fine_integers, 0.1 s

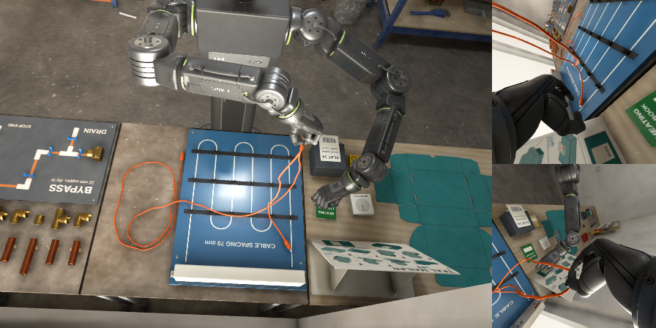R 481 178 424, 38 9 -92, -25 97 -1, 0, tips 15 32 90, 16 44 92, 6 37 53, -8 36 47, -19 35 42. L 535 309 145, 39 2 -92, -7 100 -1, 13, tips 14 -22 91, 14 -57 92, 5 -37 62, -8 -34 56, -18 -33 50. Base. Camera 914 -16 1137, -46 6 -89, -3 100 9
48133,17821,42421,-3433,27251,584,0,1509,3175,9043,1572,4374,9247,576,3738,5268,-828,3600,4671,-1866,3477,4241,53545,30889,14503,-914,27363,94,1287,1381,-2157,9069,1427,-5741,9160,548,-3668,6245,-842,-3395,5562,-1792,-3293,5016,0,0,0

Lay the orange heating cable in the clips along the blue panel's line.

43194,17435,38415,-4748,27835,689,0,1545,4074,8540,1812,3444,8623,576,3739,5265,-834,3611,4661,-1763,3403,4305,55039,28731,13200,-841,27412,101,1321,1385,-2153,9069,1356,-5728,9163,544,-3596,6258,-845,-3391,5489,-1725,-3247,5024,7,-9,-2
